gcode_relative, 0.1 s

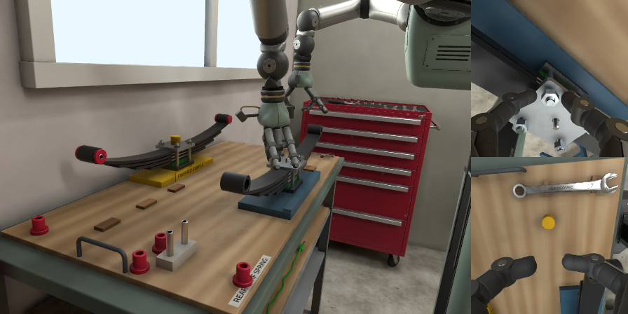R 456 -299 188, 0 -1 -100, -100 0 0, 23, tips 0 -21 128, 23 98 133, 0 20 131, -23 102 129. L 407 132 114, -6 -6 -100, 59 -81 2, 25, tips 0 22 145, 23 -102 129, 0 -21 147, -23 -103 129. Base. Camera 150 967 343, 39 -89 -26, -91 -41 5

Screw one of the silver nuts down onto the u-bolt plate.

T1 G91 G1 X0.3 Y0.6 Z0.0
T2 G91 G1 X0.2 Y0.8 Z-0.3 A0.8 B1.1 C11.2 S24.6
